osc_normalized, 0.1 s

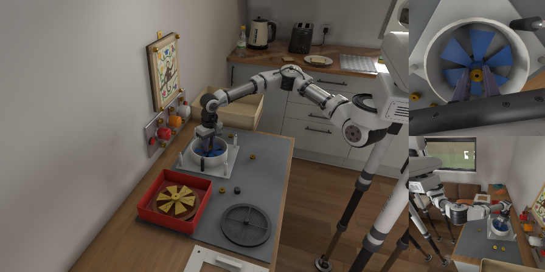R 802 1 69, 0 0 -100, 53 85 0, 22. Base. Camera 487 916 798, 29 -77 -57, -94 -34 0

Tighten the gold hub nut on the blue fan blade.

[0.000, 0.000, 0.000, 0.001, 0.002, -0.313, 1.00, 0.000, 0.000, 0.000]
